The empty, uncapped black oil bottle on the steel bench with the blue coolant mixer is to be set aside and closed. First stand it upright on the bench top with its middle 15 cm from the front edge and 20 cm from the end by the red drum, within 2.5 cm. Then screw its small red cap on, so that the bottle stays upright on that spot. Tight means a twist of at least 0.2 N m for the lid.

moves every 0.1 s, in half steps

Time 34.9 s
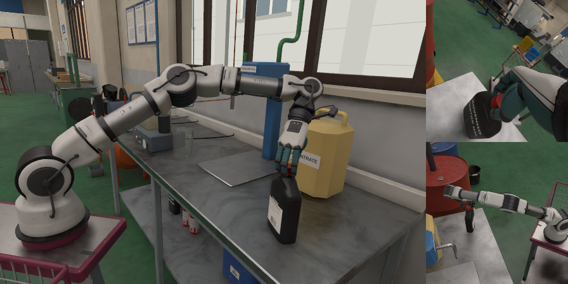C518 R557573415500600500445500416030t510523624i523562624m504574625r487568622e475519443

Rt501486500i500518501m500514500r500514500
Rt504485500i499525500r501514500
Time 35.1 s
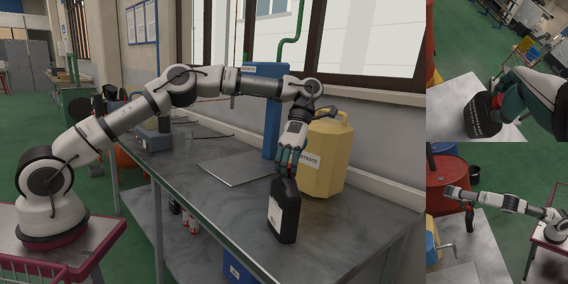C518 R558573415500600500445500416041t509518623i523568625m504580625r487574622e475519443

Rt505490501i498518500m500505500r501511500
Rt503497501i498506500m500499500
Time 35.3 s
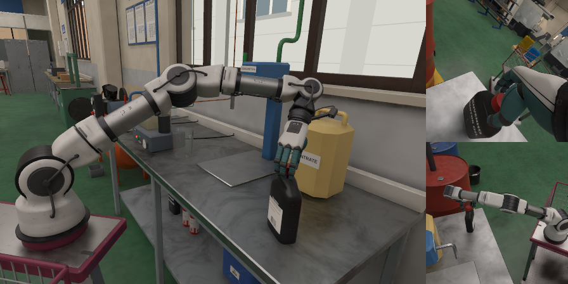C518 R557573415500600500445500416062t513509624i522585625m504587625r488583622e475519443

Rt502500501
Rt501501500i499498500
